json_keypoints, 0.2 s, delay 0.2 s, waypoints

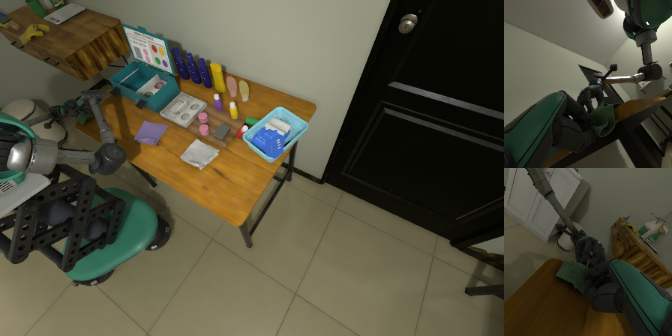R 420 132 725, 2 21 -98, 4 98 22, 1, tips 23 66 110, 21 82 125, 4 82 125, -12 82 122, -27 84 109. L 407 213 707, 24 -92 -30, -8 29 -95, 3, tips 15 -36 125, 21 -53 126, 4 -55 125, -13 -56 121, -28 -56 109. Base. Camera 98 -1014 1528, 42 30 -86, 47 -88 -7
{"right": {"points": [418.2, 105.9, 842.4, 419.7, 121.6, 723.0, 420.6, 141.8, 727.4], "thumb": [22.7, 65.9, 110.3], "index": [20.8, 81.6, 125.3], "middle": [3.9, 81.8, 125.4], "ring": [-12.4, 82.1, 121.8], "little": [-27.3, 84.4, 109.4]}, "left": {"points": [377.5, 323.1, 743.2, 405.9, 215.9, 696.1, 407.7, 209.2, 717.7], "thumb": [15.1, -36.3, 124.6], "index": [21.3, -53.4, 126.3], "middle": [3.8, -54.7, 125.5], "ring": [-12.8, -55.6, 121.5], "little": [-27.8, -56.5, 109.2]}, "base": [0.0, 0.0, 0.000]}

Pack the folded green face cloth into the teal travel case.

{"right": {"points": [418.6, 106.9, 841.7, 419.9, 121.8, 722.2, 420.9, 142.2, 726.6], "thumb": [22.7, 66.0, 110.2], "index": [20.9, 81.2, 125.4], "middle": [3.8, 82.0, 125.5], "ring": [-12.5, 82.3, 121.8], "little": [-27.3, 84.2, 109.1]}, "left": {"points": [378.9, 322.7, 747.3, 405.7, 215.0, 700.7, 407.2, 209.0, 719.7], "thumb": [15.0, -45.7, 123.8], "index": [21.4, -46.9, 124.5], "middle": [3.7, -47.5, 125.7], "ring": [-12.8, -47.5, 121.6], "little": [-27.9, -49.9, 109.3]}, "base": [-0.1, -0.7, 0.000]}
